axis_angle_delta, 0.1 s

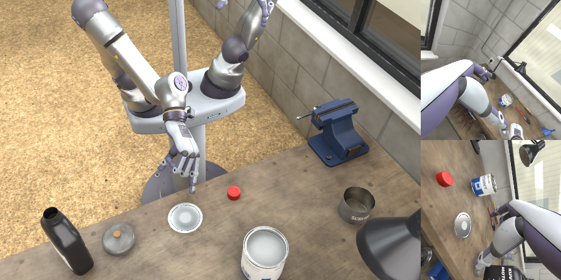R 544 -193 1015, 37 -52 -77, 91 36 20, 72, tips 17 -12 136, 28 115 137, 6 37 99, -11 30 88. L 286 99 1315, 76 -55 -34, -56 -82 10, 106, tips 17 12 136, 28 -115 137, 6 -116 138, -18 -116 134. Camera 1166 -329 1881, -62 24 -75, 35 94 0

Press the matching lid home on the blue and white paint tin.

right position: 3.8 0.3 -3.7; rotation: -0.96 0.23 0.12 4.1; gripper: 7.2; thumb: 0.0 0.0 0.0; middle: 0.0 0.0 0.0; ring: 0.0 0.0 0.0
left position: 0.0 0.0 0.0; rotation: -0.20 0.32 -0.93 0.1
